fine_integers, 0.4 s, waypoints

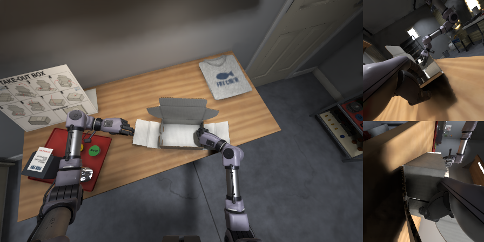R 457 -122 43, 84 9 -54, -6 100 7, 0, tips 13 40 123, 21 51 126, 5 52 125, -12 43 55, -28 41 51. L 427 282 85, -2 -49 -87, 3 87 -49, 25, tips 15 -27 124, 22 -67 125, 5 -67 125, -11 -40 66, -27 -37 59. Base. Head 0 69. Camera 217 0 808, 36 0 -93, 0 -100 0
45722,-12170,4295,-265,21378,1104,0,1276,3971,12306,2074,5110,12586,500,5190,12485,-1178,4284,5548,-2784,4062,5083,42743,28151,8483,-589,-30286,8020,2506,1515,-2678,12422,2224,-6682,12536,500,-6686,12505,-1129,-3995,6620,-2698,-3729,5946,0,0,0,3,11984

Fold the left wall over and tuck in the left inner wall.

45479,-12165,3570,-405,20964,1050,0,1951,6995,10790,1878,3152,11685,500,3785,11594,-1156,4205,5596,-2755,4027,5082,42623,27099,6750,-487,-30275,8087,2533,1526,-2603,12432,2213,-6684,12540,500,-6707,12499,-1129,-3995,6555,-2706,-3760,5971,-1,2,1,28,11986
